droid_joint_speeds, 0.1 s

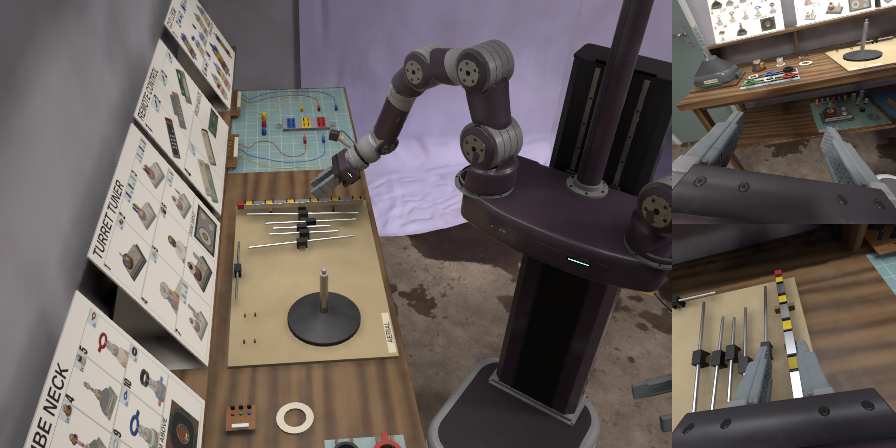R joints 104 17 80 62 106 41 28, 96 -636 84, 52 -58 -64, -75 -66 -1, 32. L joints 68 62 18 112 -112 -73 148, 313 294 114, 67 -71 -22, -73 -59 -35, 94. Torso joints 705. Base. Camera 1255 293 1075, -64 -48 -60, -60 80 1

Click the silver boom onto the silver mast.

[-0.17, 0.48, -0.16, -0.39, 0.10, -0.08, 0.07, 0.66, 0.00, 0.00, 0.00, 0.00, 0.00, 0.00, 0.00, 0.00, 0.000, 0.000, 0.000, 0.00]
